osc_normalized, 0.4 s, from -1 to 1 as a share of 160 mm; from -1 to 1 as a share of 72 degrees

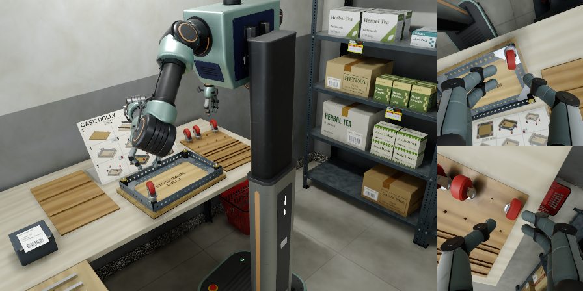R 514 -359 136, 0 0 -100, 23 -97 0, 38, tips 0 -30 146, 12 25 147, -12 25 147. L 235 313 216, 0 0 -100, 53 85 0, 39, tips 0 29 145, 12 -27 146, -12 -27 146. Base. Camera -766 1022 895, 59 -66 -46, -76 -65 -6

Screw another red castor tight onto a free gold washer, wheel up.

[0.005, -0.046, -0.121, 0.001, 0.002, -0.308, 0.55, 0.000, 0.049, 0.005, 0.000, 0.009, 0.004, 0.000, 0.009, 0.004, 0.000, 0.000, 0.000, 0.000, 0.000, 0.000, 0.38, 0.000, 0.000, 0.000, 0.000, 0.000, 0.000, 0.000, 0.000, 0.000, 0.000, 0.000, 0.000]
